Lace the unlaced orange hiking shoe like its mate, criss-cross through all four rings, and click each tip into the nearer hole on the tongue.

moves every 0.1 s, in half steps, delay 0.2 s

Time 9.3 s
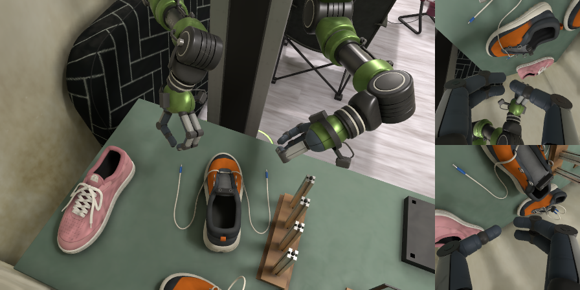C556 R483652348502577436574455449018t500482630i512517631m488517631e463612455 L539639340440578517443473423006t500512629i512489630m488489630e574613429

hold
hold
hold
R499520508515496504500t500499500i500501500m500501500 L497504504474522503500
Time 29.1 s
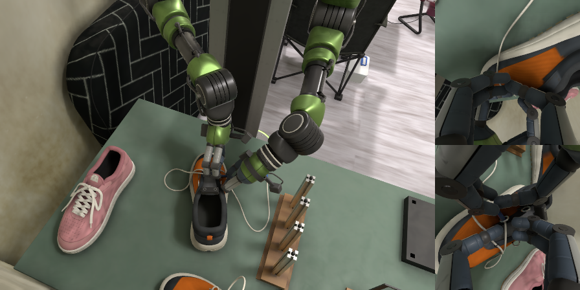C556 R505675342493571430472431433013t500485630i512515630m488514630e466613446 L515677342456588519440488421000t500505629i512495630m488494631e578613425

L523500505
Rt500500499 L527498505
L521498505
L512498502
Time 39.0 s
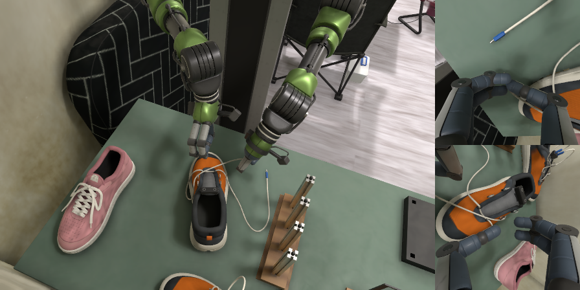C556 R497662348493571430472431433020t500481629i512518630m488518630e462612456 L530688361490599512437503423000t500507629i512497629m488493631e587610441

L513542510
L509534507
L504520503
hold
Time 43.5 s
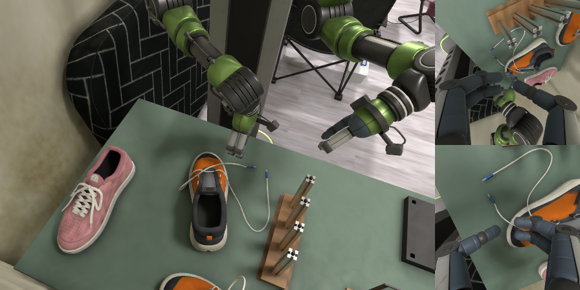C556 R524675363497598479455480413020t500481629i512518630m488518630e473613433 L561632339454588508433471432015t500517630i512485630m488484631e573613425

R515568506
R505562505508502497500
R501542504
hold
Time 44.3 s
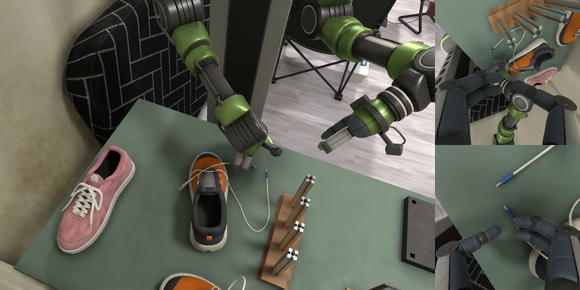C556 R530693365500600500450500413020t500481629i512518630m488518630e480610421 L561632339454588508433471432015t500517630i512485630m488484631e573613426

L498498502
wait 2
R495510493500494500500
R494522487500490500500
R494528485500490500500
R495526493
hold
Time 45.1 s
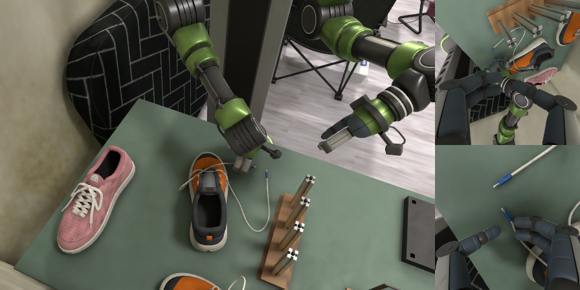C556 R530694364500600500452500412020t500481629i512518630m488518630e481609419 L561632339454588508433471432015t500517630i512485630m488484631e573613425

hold
R498502502
hold
Rt500499500
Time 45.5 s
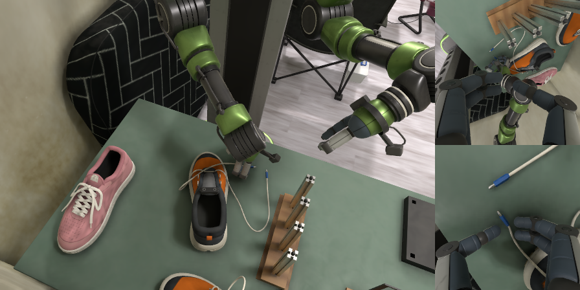C556 R529698363500600500455500411020t500481629i512518630m488518630e482608417 L561632339454588508433471432015t500517630i512485630m488484631e573613425

hold
Rt500504500i500495500m500495500
R498500502t500504501
Ri500495500
Rt500504501i500495500m500495500
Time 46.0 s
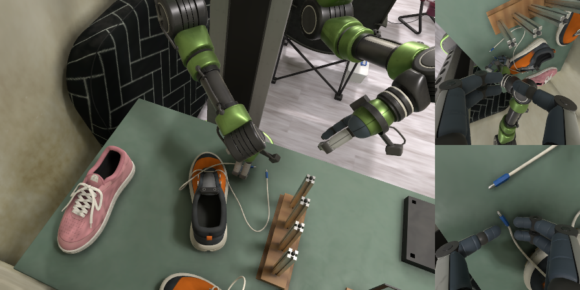C556 R529698363500600500455500411016t500483629i512516631m488516630e482608416 L561632339454588508433471432015t500517630i512485630m488484631e573613425

Rt500504500i500495500m500495500
Rt500505500i500495500
Rt500505500i500495500m500495500
Rt500504501i500495500m500495500
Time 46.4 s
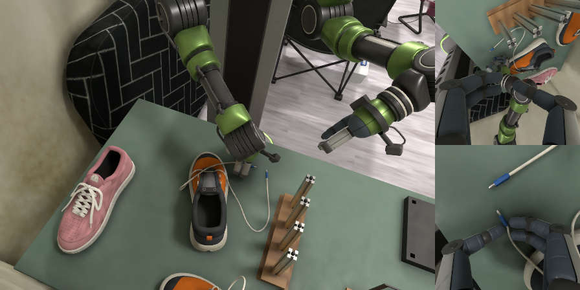C556 R529698363500600500455500411005t500488629i512510631m488510630e482608417 L561632339454588508433471432015t500517630i512485630m488484631e573613425

Rt500504501i500495500m500495500
Rt500504501i500495500m500495500
Rt500499500i500500499m500495500
Rt500501500i500498499m500499500
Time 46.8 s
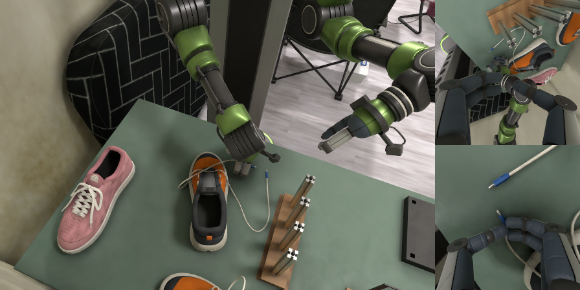C556 R529698363500600500455500411000t500493629i512506631m488505631e482608417 L561632339454588508433471432015t500517630i512485630m488484631e573613425

Rt500503498i500496497m500498498
Rt500505498i500495498m500498498
hold
hold
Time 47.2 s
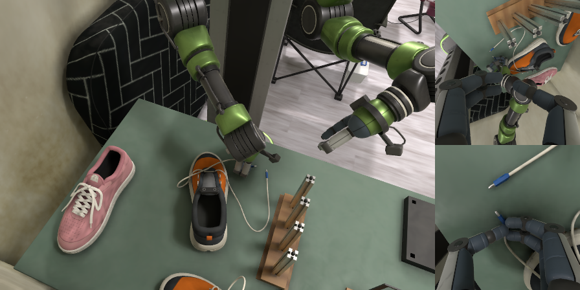C556 R529698363500600500455500411000t500494629i512505631m488504631e482608417 L561632339454588508433471432015t500517630i512485630m488484631e573613425

R500492502
R500482502
R500474502
R498474502
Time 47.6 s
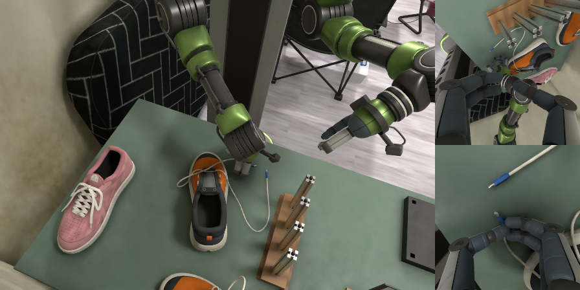C556 R529697363500600500455500411000t500494629i512505631m488503630e482608417 L561632339454588508433471432015t500517630i512485630m488484631e573613425

R498482502
hold
hold
hold
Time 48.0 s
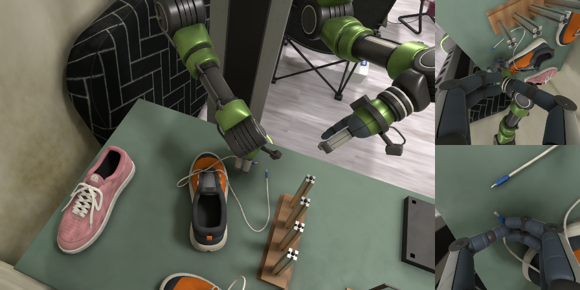C556 R529694363500600500455500411000t500494629i512505631m488503630e481609418 L561632339454588508433471432015t500517630i512485630m488484631e573613425

R493470505489498505500 Lt500496500i500504500m500504500
R485442508479498509500 Lt500498499i500501499m500501499
R477424511471496510500 Lt500496498i500503499m500503499
R471422510471496510500 L491500505t500499500i500501500m500501500
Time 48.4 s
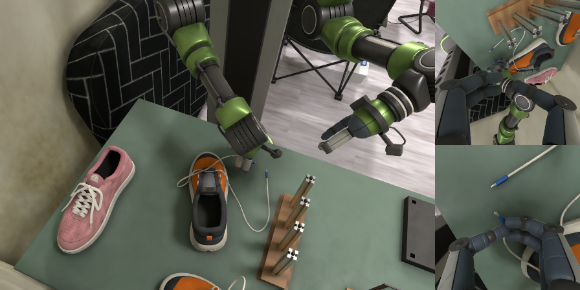C556 R529691363499600497455497411000t500494629i512505631m488503630e481609419 L561632339454588508433471432012t500515629i512486630m488486631e573613425

R461424507471496512500 L456510506504498503500t500498499i500502500m500502500
R446428505469496512500 L416520507507494509500t500499501i500502501m500502501
R428436501470496514500 L388528508512492513500t500499500i500501500m500501500
R411442501470498514500 L376532510512490513500t500499501m500501500
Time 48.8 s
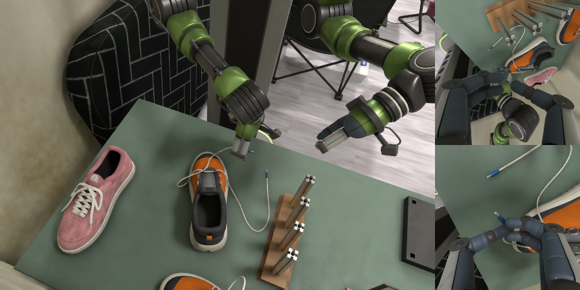C556 R523678363493598480458479412000t500494629i512505631m488503630e475612431 L557633339453588509434471431008t500513628i512488630m488488630e573613426

R403446500470498514500 L378538510512490513500t500499499i500501499m500501499
R399448499470498514500 L382546511512490515500t500501500i500500501m500500501
R399448499470496514500 L395562511512492515500t500500501m500501500
R399450497472496514500 L407578510514492514500t500500501i500500501
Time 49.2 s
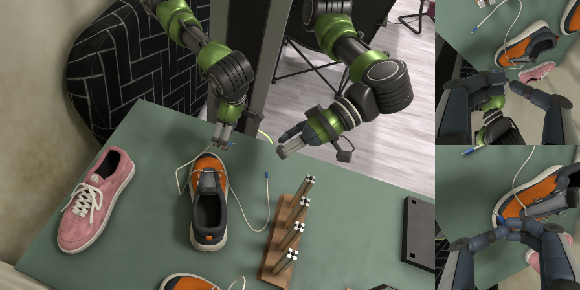C556 R508668363486592463462460417000t500494629i512505632m488503630e468613443 L537639341447584513439472425006t500512629i512489630m488489630e575612431

R410458491472496514500 L425590510514492512500
R430468485470498514500 L441592510511492511500
R462486475470498514500 L463586509
R491502465470498514500 L481578508
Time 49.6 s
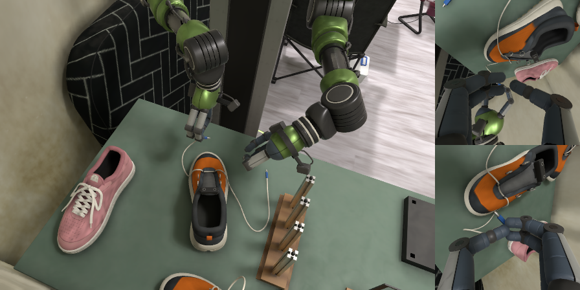C556 R493661362482584449466446423000t500494629i512505632m488503630e462612455 L522650342440579517444474421006t500512629i512489631m488489631e577612432

R524520453470498514500 L495572507
R542534446472498514500t500502499i500497498m500499499 L501566506
R548542448477498511500 L503546506
R543546456483498508500
